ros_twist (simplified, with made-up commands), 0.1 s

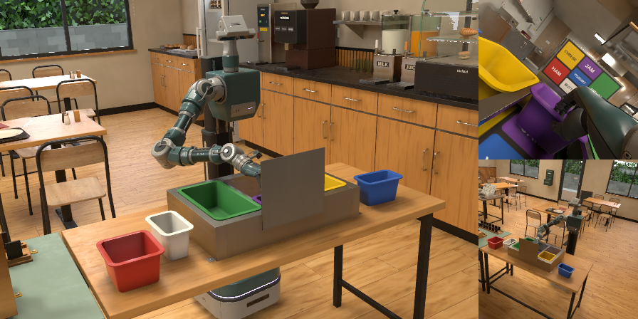R 662 -261 111, 53 3 -85, 84 13 53, 10, tips 15 34 124, 21 60 126, 5 58 125, -12 54 122, -28 54 109. Base. Camera 1915 -1245 756, -79 53 -31, 57 82 -4

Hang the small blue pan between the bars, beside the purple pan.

twist: {linear: {x: -0.020, y: -0.005, z: 0.028}, angular: {x: 0.00, y: 0.00, z: 0.00}}
gripper: {position: 0.028}
thumb: {thumb_x: -0.002, thumb_y: 0.021, thumb_z: 0.000}
index: {index_x: 0.000, index_y: -0.010, index_z: -0.002}
middle: {middle_x: 0.000, middle_y: 0.000, middle_z: 0.000}
ring: {ring_x: 0.000, ring_y: -0.017, ring_z: -0.010}
little: {little_x: 0.006, little_y: -0.012, little_z: 0.004}
cmd_vel: {linear: {x: 0.000, y: 0.000}, angular: {z: 0.00}}
